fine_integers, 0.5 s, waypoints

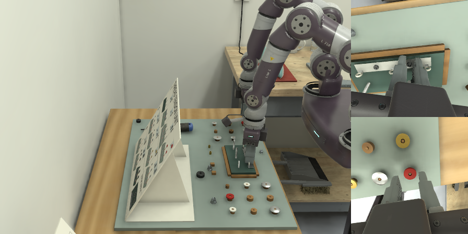R 317 -263 59, 0 0 -100, 0 -100 0, 32. L 346 34 44, 1 0 -100, 29 96 0, 14. Base. Camera 604 1219 781, -1 -90 -44, -100 1 0
31725,-26292,5888,-31385,-11,-6,3157,34626,3433,4371,4623,30999,21,1359,0,0,0

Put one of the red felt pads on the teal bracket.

31745,-26277,5892,-31382,-11,-5,3157,34709,3432,4390,-3420,31126,-55,1359,0,-5,-2
